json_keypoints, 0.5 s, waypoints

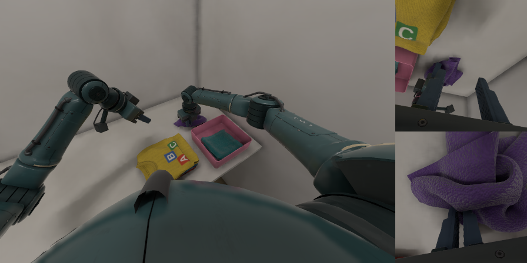R 603 -93 802, 14 5 -99, 38 -92 0, 8. L 516 96 983, 38 -31 -87, 79 59 14, 45. Base. Head -14 50. Camera 104 -19 1335, 62 -16 -77, -24 -97 0
{"right": {"points": [586.7, -99.5, 920.6, 598.1, -80.3, 801.9, 608.8, -106.0, 802.0]}, "left": {"points": [469.5, 133.2, 1087.1, 541.4, 115.7, 987.2, 489.9, 77.1, 978.0]}, "base": [0.0, 0.0, 0.000], "head": [-0.245, 0.873]}

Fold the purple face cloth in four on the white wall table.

{"right": {"points": [585.4, -99.8, 934.3, 597.2, -81.9, 815.6, 606.7, -104.7, 815.7]}, "left": {"points": [469.6, 133.3, 1087.2, 541.5, 115.8, 987.3, 490.1, 77.1, 978.2]}}
